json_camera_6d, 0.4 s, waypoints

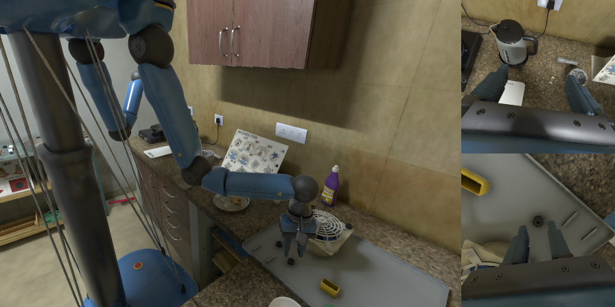R 192 300 662, -2 92 39, -100 -4 3, 33. L -377 -298 1303, 51 48 71, 67 30 -68, 94. Base. Camera 1326, 3 -92 -39
{"right": {"position": [0.192, 0.300, 0.662], "rotation": [-0.046, 0.386, -0.921, -0.999, -0.038, 0.034], "gripper": 0.033}, "left": {"position": [-0.377, -0.298, 1.303], "rotation": [0.543, -0.823, 0.166, 0.666, 0.302, -0.682], "gripper": 0.094}, "base": [0.000, 0.000, 0.000]}

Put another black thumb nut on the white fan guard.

{"right": {"position": [0.191, 0.335, 0.676], "rotation": [-0.045, 0.386, -0.921, -0.999, -0.039, 0.033], "gripper": 0.033}, "left": {"position": [-0.377, -0.298, 1.304], "rotation": [0.543, -0.823, 0.166, 0.666, 0.302, -0.682], "gripper": 0.094}, "base": [0.000, 0.000, 0.000]}
